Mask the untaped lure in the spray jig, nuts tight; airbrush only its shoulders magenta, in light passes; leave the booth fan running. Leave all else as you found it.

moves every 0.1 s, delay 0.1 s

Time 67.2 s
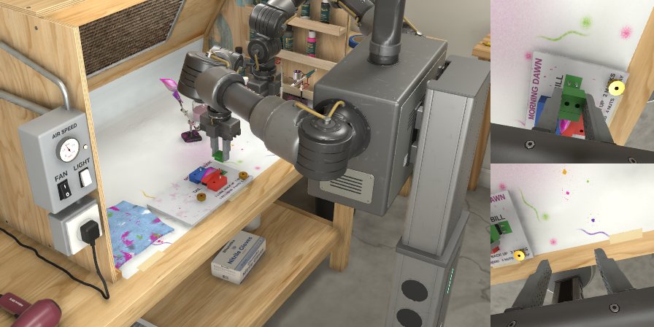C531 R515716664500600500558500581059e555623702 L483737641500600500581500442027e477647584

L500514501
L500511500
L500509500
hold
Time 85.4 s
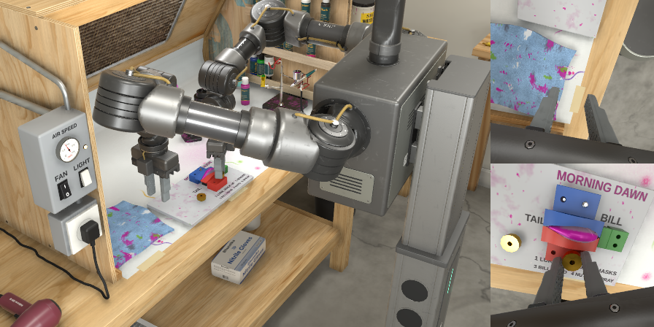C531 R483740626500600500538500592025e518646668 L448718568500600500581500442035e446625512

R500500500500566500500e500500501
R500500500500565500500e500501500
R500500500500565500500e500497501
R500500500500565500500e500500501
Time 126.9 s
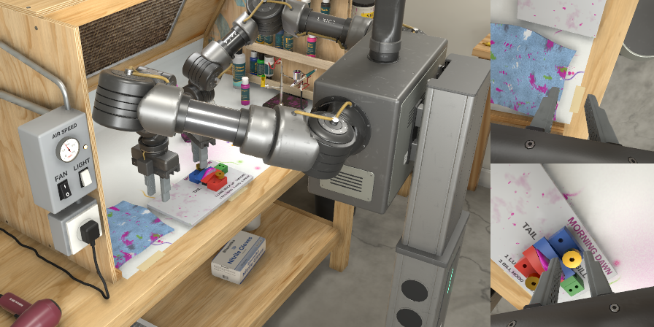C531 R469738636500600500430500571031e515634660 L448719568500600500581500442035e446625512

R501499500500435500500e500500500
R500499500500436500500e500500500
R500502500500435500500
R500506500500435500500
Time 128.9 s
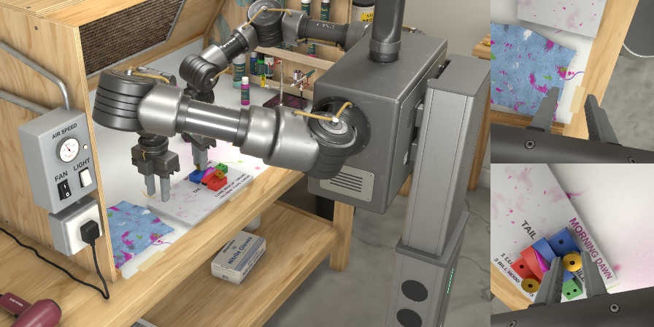C531 R469740636500600500453500588025e516644664 L448719568500600500581500442035e446625512

R501500500500565500500e501507503
R501500500500565500500e500499500
R501500500500564500500e500498500
R500500500500565500500e499500501
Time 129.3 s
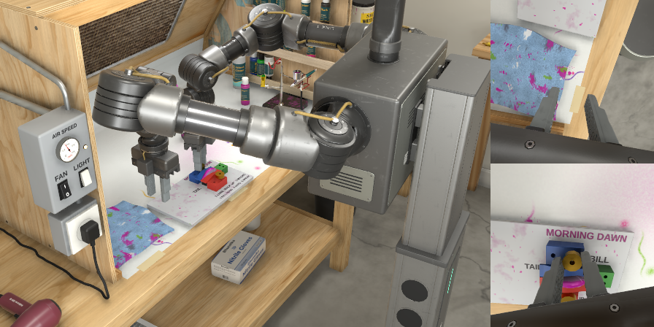C531 R469740636500600500540500592025e516647665 L448719568500600500581500442035e446625512

R500500500500565500500e499500500
R500500500500565500500e499500500
R500500500500565500500e499499501
R500500500500565500500e499498500
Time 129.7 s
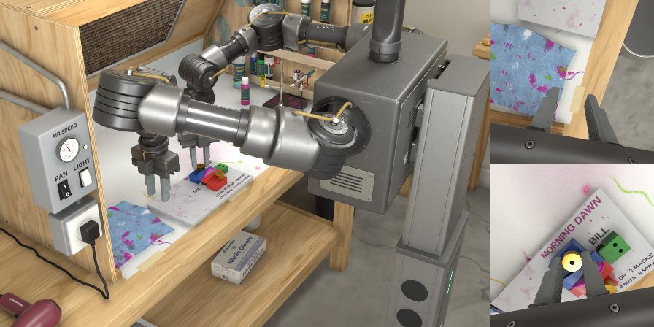C531 R469740636500600500597500525025e516647665 L448718568500600500581500442035e446625512

R500500500500565500500e500501500
R500500500500564500500e500500500
R500500500500564500500e500500500
R500500500500565500500e500502501
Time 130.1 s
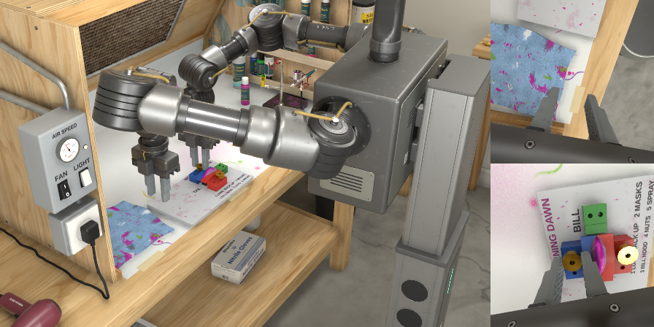C531 R469740636500600500581500441025e516647665 L448719568500600500581500442035e446625512

R500500500500566500500e499500501
R500500500500565500500e499500501
R500500500500551500500e499497500
R500500500500527500500
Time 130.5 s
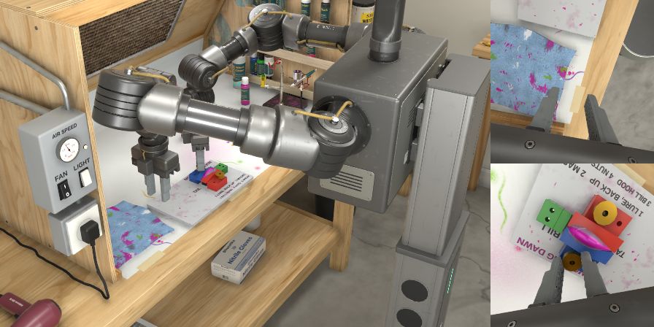C531 R469740636500600500505500400025e516647665 L448718568500600500581500442035e446625512

hold
hold
R500500500500500500500
R500500500500500500510
R500500500500500500506
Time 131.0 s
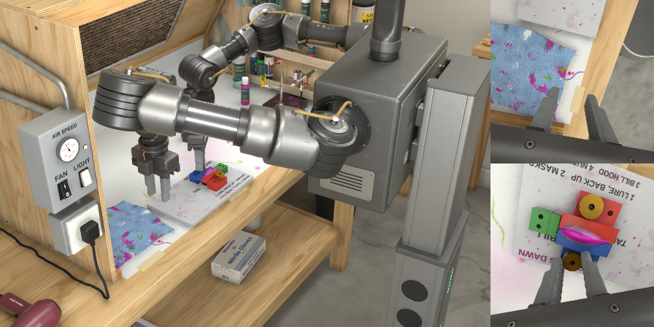C531 R469740636500600500491500400025e516647665 L448719568500600500581500442035e446625512

hold
hold
R501500500500496500500
R501500500500475500500
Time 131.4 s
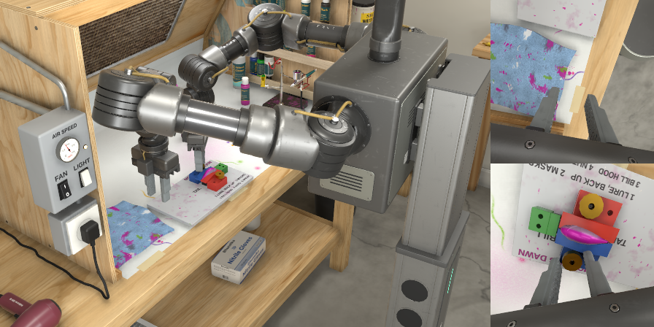C531 R469740636500600500490500400031e516647665 L448719568500600500581500442035e446625512

R500498500500452500500
R500495500500439500500e498479493
R500492500500436500500
R500493500500435500500
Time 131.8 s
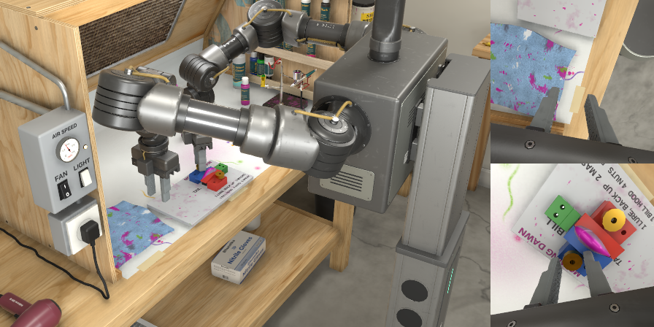C531 R469740636500600500543500410031e516643664 L448719568500600500581500442035e446625512

R500497500500435500500
R500499500500435500500
R500500500500436500500
R500499500500436500500e500496498
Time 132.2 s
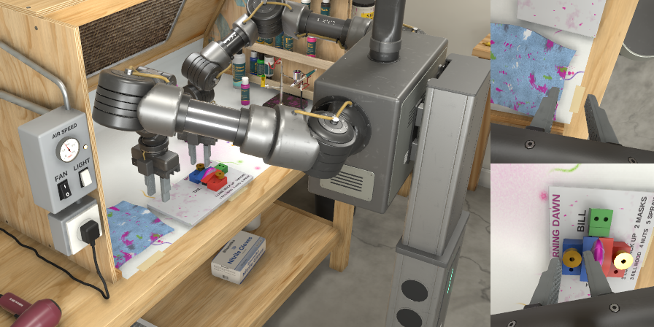C531 R469738636500600500598500478031e515636661 L448719568500600500581500442035e446625512

R501500500500436500500e501503503
R500500501500436500500e501502503
R500500501500435500500e500500500
R500500500500435500500e500500500
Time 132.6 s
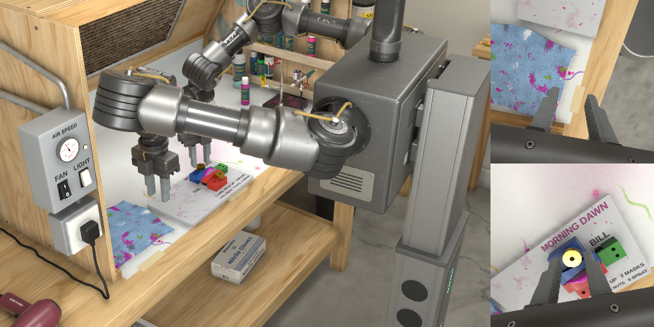C531 R469738636500600500578500562031e515635661 L448719568500600500581500442035e446625512

R500500499500435500500e501500502
R500500500500435500500e500499500
R501500500500436500500e500499500
R501500500500436500500e500500500
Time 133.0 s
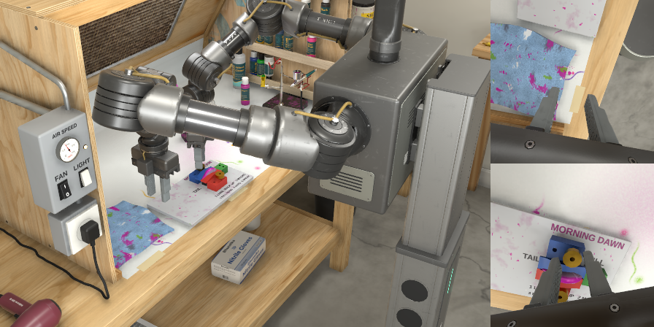C531 R469738636500600500500500600031e515635661 L448718568500600500581500442035e446625512

R500499500500436500500e501500502
R500500500500436500500e500500500
R500500500500435500500e500500500
R500500500500435499500e500499499
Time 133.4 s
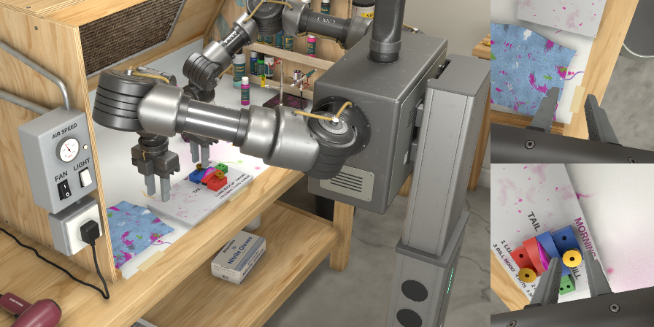C531 R469738636500600500416500555031e515635661 L448719568500600500581500442035e446625512

R500500500500434500500e500500500
R500504500500435500500
R500507500500439500500
R500506500500460500500
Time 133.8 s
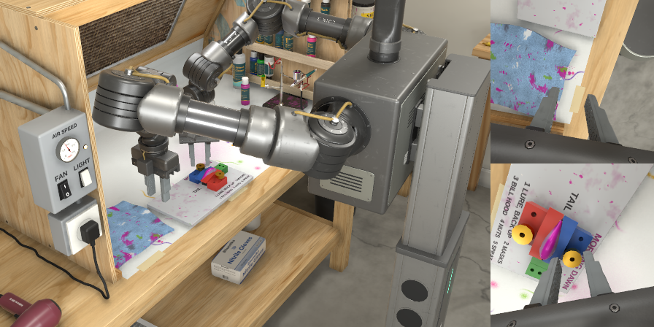C531 R469739636500600500402500479031e515634660 L448718568500600500581500442035e446625512

R500502499500484500485
R501500500500497500500
hold
hold
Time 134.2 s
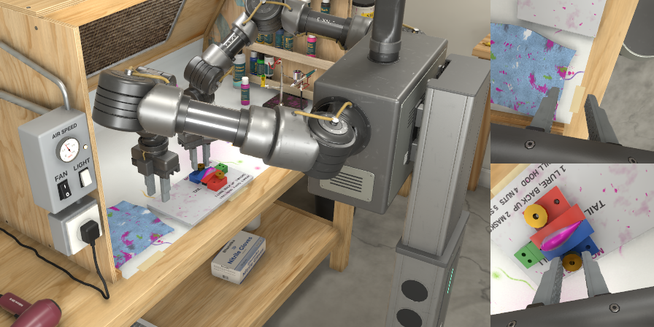C531 R469740636500600500416500445025e515633658 L448719568500600500581500442035e446625512

R500500501500505500500
R500500500500525500500
R500500500500548500500
R500500500500562500500
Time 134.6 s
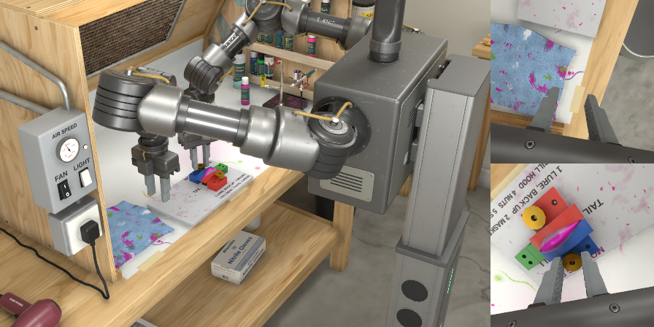C531 R469740636500600500410500456025e515634659 L448719568500600500581500442035e446625512

R500500500500565500500
R500500501500564500500
R500500500500564500500
R501500500500565500500
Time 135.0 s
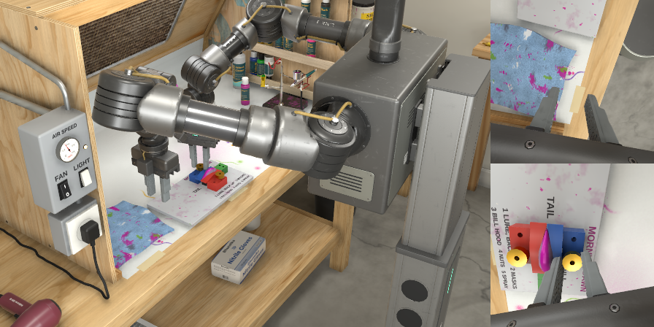C531 R469740636500600500409500541025e516640662 L448719568500600500581500442035e446625512

R501500500500565500500
R501500500500565501500e502513507
R501500500500564501500e501507505
R501500500500566500500e500502501
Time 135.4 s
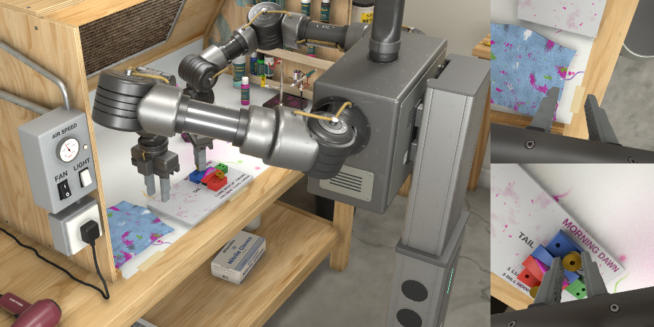C531 R469740636500600500474500597025e516647665 L448719568500600500581500442035e446625512

R501500500500565500500e500502500
R501500500500565500500e501502500
R501500500500565500500e499499500
R501500499500565500500e499500499
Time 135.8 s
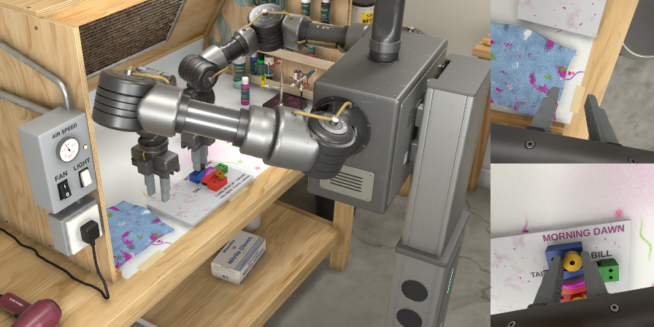C531 R469740636500600500568500573025e517648666 L448719568500600500581500442035e446625512

R501500499499565500500e500499501
R501500499499564500500e500498501
R500500499500564500500e499500499
R500500499500565500500e500503500
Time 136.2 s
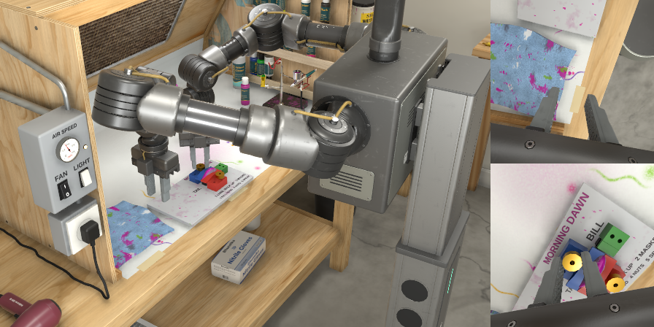C531 R469740636500600500600500503025e517647665 L448718568500600500581500442035e446625512

R500500499500565500500e499502501
R500500499500565500500e499500500
R500500499500565501500e500499501
R500500500500565501500e501498501
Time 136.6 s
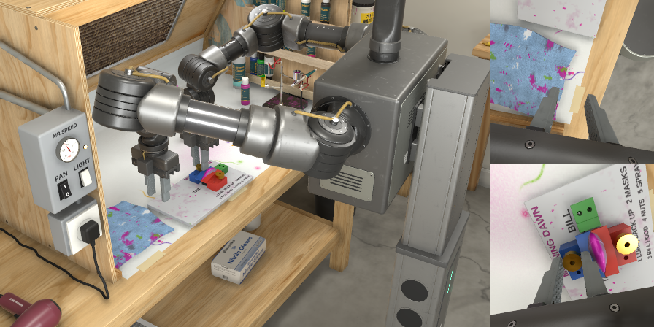C531 R469741636500600500565500424025e516648665 L448718568500600500581500442035e446625512

R500500500500561500500e500501501
R500500500500541500500
R500500500500517500500
hold
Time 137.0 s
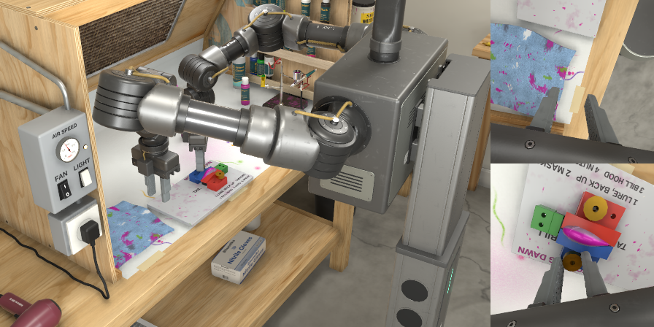C531 R469741636500600500493500400025e517648666 L448719568500600500581500442035e446625512

hold
hold
R500500500500500500510
R500500500500500500506
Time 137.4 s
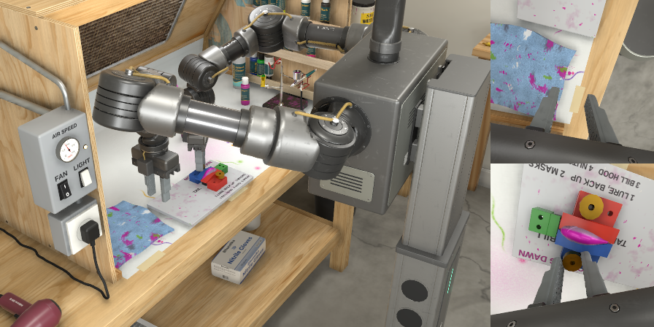C531 R469741636500600500490500400025e517649666 L448718568500600500581500442035e446625512

hold
R500500500
hold
hold
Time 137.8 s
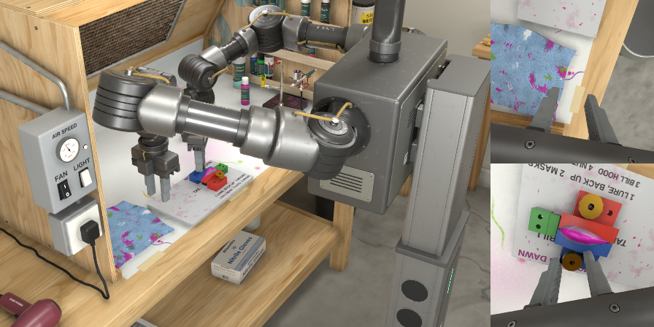C531 R469741636500600500490500401031e517649666 L448719568500600500581500442035e446625512

R500500500500486500500
R500499500500462500500
R500497500500443500500e498482495
R500493500500437500500
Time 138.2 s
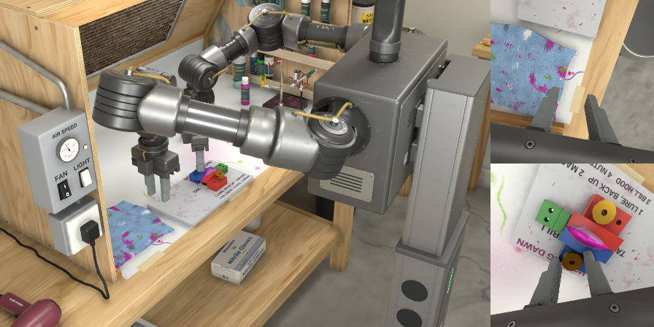C531 R469741636500600500522500402031e516647665 L448719568500600500581500442035e446625512

R500492500500435500500
R501495500500435500500
R500498500500435500500e499482492
R500500500500435500500
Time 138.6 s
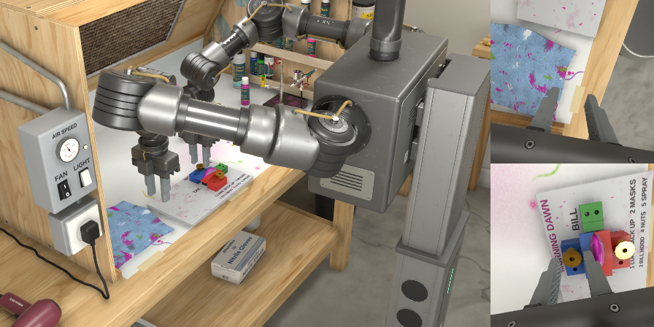C531 R469738636500600500590500456031e516639663 L448719568500600500581500442035e446625512

R500500500500435500500e499489493
R500499500500435500500e500497499
R500500500500435500500e501500502
R500500500500435500500e501502503
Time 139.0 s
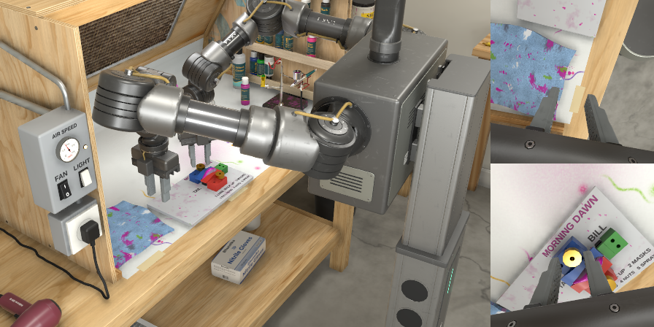C531 R469738636500600500590500543031e515635660 L448718568500600500581500442035e446625512

R500500500500436500500
R500500500500436500500e500499500
R501499500500435500500e500499500
R501500500500435500500e500502501
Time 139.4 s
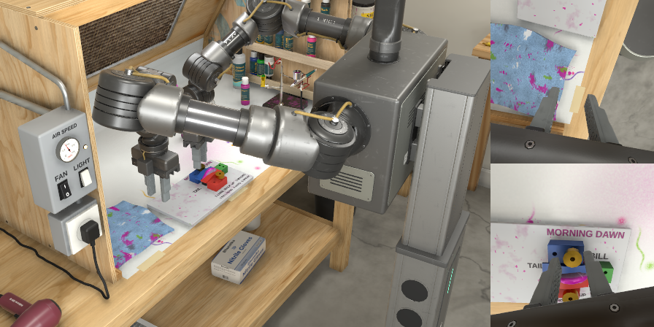C531 R469738636500600500523500597031e515635660 L448718568500600500581500442035e446625512

R500500500500435500500e500500500
R500500500500435500500e500500500
R500499500500434500500e500499500
R500500500500435500500e500500500
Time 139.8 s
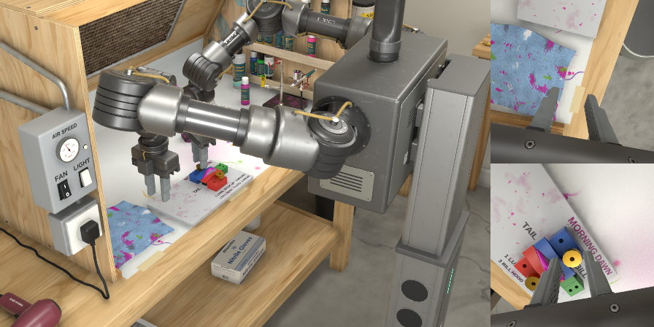C531 R469738636500600500438500579031e515635661 L448719568500600500581500442035e446625512

R500502500500435500500e499503499
R500506500500435500500e499504499
R500507500500448500500e499504499
R501505500500473500500
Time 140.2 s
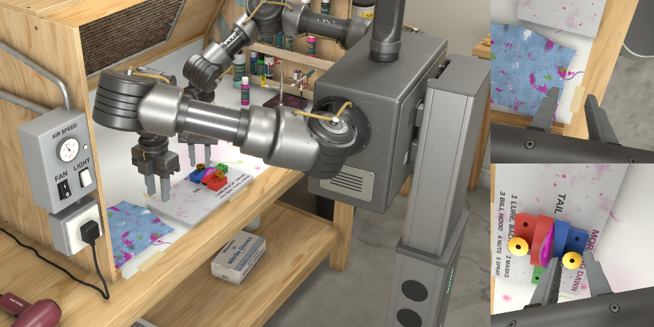C531 R469740636500600500400500501031e515635660 L448719568500600500581500442035e446625512

R501501500500492500484
hold
hold
R500500500
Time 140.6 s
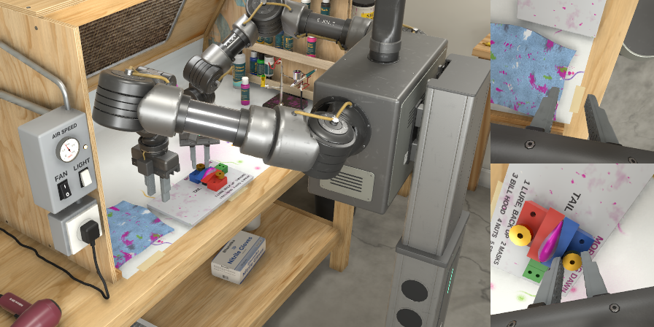C531 R469740636500600500401500487024e515636660 L448719568500600500581500442035e446625512

hold
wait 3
R500500500500525499500
R500500500500550500500
R500500500500564500500
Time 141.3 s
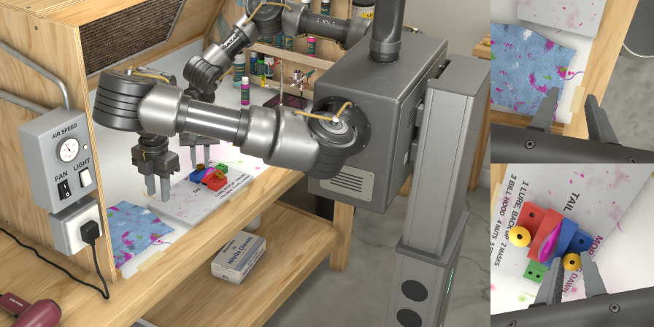C531 R469740636500600500400500497024e515636661 L448719568500600500581500442035e446625512

R500500500500565500500
R500500500500565500500
R500500500500564501500
R500500500500564501500
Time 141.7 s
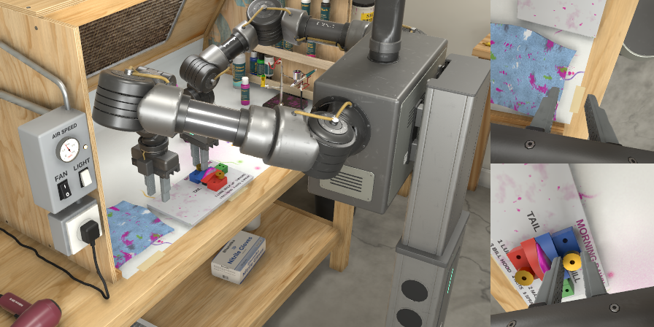C531 R469740636500600500444500583024e516645664 L448719568500600500581500442035e446625512

R500500500500565500500e500507503
R500500500500565500500
R500500500500565500500e499501502
R500500500500565500500e499499501
